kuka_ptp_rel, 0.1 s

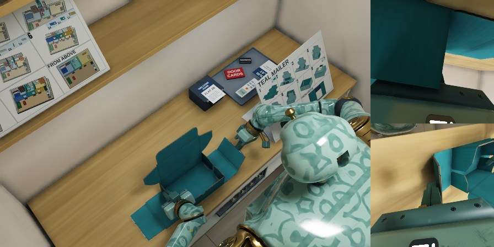R joints 31 49 -58 100 90 -58 50, 399 -166 47, 13 56 -82, -3 83 56, 0. L joints 32 41 -80 108 -2 -72 108, 447 159 51, 82 -7 -56, 9 100 0, 2. Torso joints 462. Base. Camera -65 446 1365, 44 -35 -83, -67 -74 -5

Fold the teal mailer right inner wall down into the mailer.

R: PTP_REL {A1 -0.04, A2 -0.03, A3 0.01, A4 -0.13, A5 0.06, A6 0.05, A7 -0.16}
R: GRIP(5.0)
L: PTP_REL {A1 0.02, A2 -0.05, A3 -0.01, A4 -0.07, A5 0.02, A6 0.02, A7 -0.02}
L: GRIP(0.0)
